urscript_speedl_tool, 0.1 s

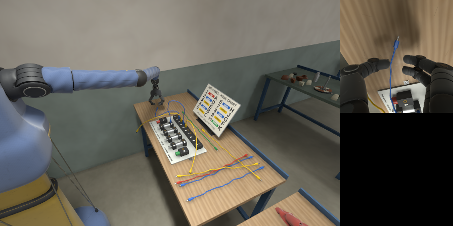R -155 918 1488, 0 100 -1, 100 0 7, 28, tips 0 -26 159, 15 25 160, -15 25 160. Base. Camera 1847, -1 57 82, 100 2 0

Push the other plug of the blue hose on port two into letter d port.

speedl(in_tool([0.054, -0.001, 0.093, 0.00, 0.00, 0.00]), a=5)
rq_move(207)
set_thumb([0.000, 0.000, 0.000])
set_index([0.000, 0.000, 0.000])
set_middle([0.000, 0.000, 0.000])
set_base([0.000, 0.000, 0.00])
